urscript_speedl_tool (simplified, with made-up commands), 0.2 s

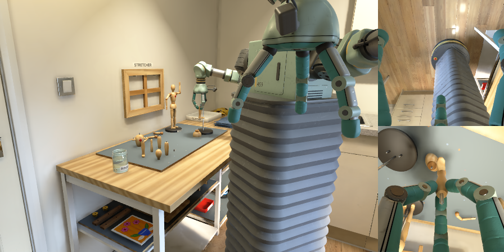R 73 259 1536, -1 100 -1, -67 -1 -74, 14, tips 0 -14 146, 14 8 146, -12 7 146. L 148 68 345, 1 100 0, -100 1 5, 142, tips 0 82 147, 71 -41 147, -71 -41 147. Base. Camera 475, 0 24 97, 100 0 0

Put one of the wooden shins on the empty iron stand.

right: speedl(in_tool([-0.065, -0.211, -0.061, 0.02, 0.00, 0.64]), a=5)
right: rq_move(254)
right: set_thumb([0.000, 0.000, 0.000])
right: set_index([0.000, 0.000, 0.000])
right: set_middle([0.000, 0.000, 0.000])
left: speedl(in_tool([0.000, 0.000, 0.000, 0.00, 0.00, 0.00]), a=5)
left: rq_move(0)
left: set_thumb([0.000, 0.000, 0.000])
left: set_index([0.000, 0.000, 0.000])
left: set_middle([0.000, 0.000, 0.000])
set_base([0.000, 0.000, 0.00])
